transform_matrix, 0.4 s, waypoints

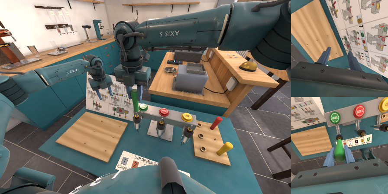R 397 114 344, 0 -1 -100, -10 -100 1, 29. L 523 349 210, -1 0 -100, 75 -67 0, 54. Base. Head 11 40. Camera 113 16 592, 75 15 -64, 19 -98 0
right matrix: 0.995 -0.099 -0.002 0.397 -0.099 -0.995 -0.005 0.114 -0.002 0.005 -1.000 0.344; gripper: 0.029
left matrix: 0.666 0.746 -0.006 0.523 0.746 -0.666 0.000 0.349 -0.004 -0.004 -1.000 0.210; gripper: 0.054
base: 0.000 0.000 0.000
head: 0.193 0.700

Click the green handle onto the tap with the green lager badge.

right matrix: 0.995 -0.099 -0.001 0.396 -0.099 -0.995 0.004 0.114 -0.002 -0.004 -1.000 0.333; gripper: 0.000
left matrix: 0.665 0.747 -0.004 0.523 0.747 -0.665 -0.007 0.349 -0.008 0.001 -1.000 0.210
base: 0.000 0.000 0.001
